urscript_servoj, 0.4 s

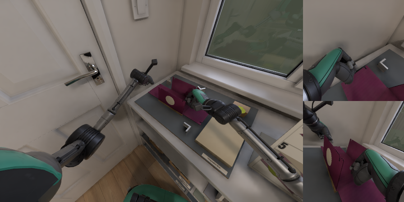R joints 39 33 -41 106 27 -38 41, 593 -19 48, 28 50 -82, 88 19 42, 0, tips 21 43 80, 18 45 123, 6 44 74, -10 40 66, -22 39 60. L joints 46 21 -23 87 8 -67 79, 710 200 50, 40 -41 -82, -71 -71 0, 0, tips 21 -44 80, 18 -48 125, 6 -44 75, -10 -40 66, -22 -39 60. Torso joints 174. Base. Camera 177 26 458, 65 24 -72, 28 -96 -6
servoj([0.6755, 0.5684, -0.7186, 1.8544, 0.4632, -0.6638, 0.7242]) # right
rq_move(255) # right
set_thumb([0.021, 0.043, 0.080]) # right
set_index([0.018, 0.045, 0.123]) # right
set_middle([0.006, 0.044, 0.074]) # right
set_ring([-0.010, 0.040, 0.066]) # right
set_little([-0.022, 0.039, 0.060]) # right
servoj([0.8059, 0.3631, -0.3961, 1.5102, 0.1428, -1.1695, 1.3772]) # left
rq_move(255) # left
set_thumb([0.021, -0.044, 0.080]) # left
set_index([0.018, -0.048, 0.125]) # left
set_middle([0.006, -0.044, 0.075]) # left
set_ring([-0.010, -0.040, 0.066]) # left
set_little([-0.022, -0.039, 0.060]) # left
set_torso([0.174])
set_base([0.000, 0.000, 0.0000])

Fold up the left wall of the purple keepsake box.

servoj([0.6581, 0.5662, -0.7221, 1.8299, 0.4619, -0.6258, 0.7172]) # right
set_thumb([0.021, 0.044, 0.080]) # right
set_index([0.017, 0.046, 0.124]) # right
set_little([-0.022, 0.039, 0.059]) # right
servoj([0.7873, 0.3500, -0.4062, 1.4742, 0.1169, -1.1226, 1.3884]) # left
set_index([0.017, -0.049, 0.125]) # left
set_base([0.000, 0.000, -0.0001])
